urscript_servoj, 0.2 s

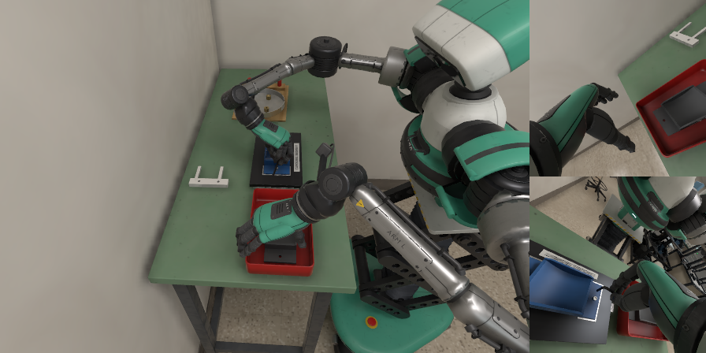R joints 102 21 -94 69 132 -105 -117, 463 -51 94, -6 8 -100, -98 19 8, 0, tips 15 38 124, 23 53 126, 6 53 125, -10 43 56, -22 42 51. L joints 96 83 -70 129 73 -77 46, 464 279 169, 0 0 -100, -100 1 0, 96, tips 15 10 124, 21 -102 125, 4 -104 125, -12 -104 121, -28 -102 104. Torso joints 212. Base. Camera 448 622 695, 6 -70 -71, -100 -7 -2
servoj([1.7885, 0.3601, -1.6465, 1.2059, 2.3028, -1.8404, -2.0399]) # right
rq_move(255) # right
set_thumb([0.015, 0.038, 0.124]) # right
set_index([0.023, 0.053, 0.126]) # right
set_middle([0.006, 0.053, 0.125]) # right
set_ring([-0.010, 0.043, 0.056]) # right
set_little([-0.022, 0.042, 0.051]) # right
servoj([1.6826, 1.4472, -1.2280, 2.2507, 1.2824, -1.3475, 0.8085]) # left
rq_move(0) # left
set_thumb([0.015, 0.010, 0.124]) # left
set_index([0.021, -0.102, 0.125]) # left
set_middle([0.004, -0.104, 0.125]) # left
set_ring([-0.012, -0.104, 0.121]) # left
set_little([-0.028, -0.102, 0.104]) # left
set_torso([0.212])
set_base([0.000, 0.000, 0.0000])

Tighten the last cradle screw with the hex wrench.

servoj([1.7878, 0.3615, -1.6456, 1.2069, 2.3032, -1.8392, -2.0394]) # right
set_thumb([0.016, 0.054, 0.118]) # right
set_index([0.021, 0.045, 0.123]) # right
set_middle([0.006, 0.046, 0.121]) # right
set_little([-0.022, 0.042, 0.052]) # right
set_thumb([0.015, 0.011, 0.124]) # left
set_index([0.021, -0.103, 0.126]) # left
set_middle([0.004, -0.103, 0.126]) # left
set_little([-0.028, -0.103, 0.103]) # left
set_base([0.000, 0.000, 0.0001])
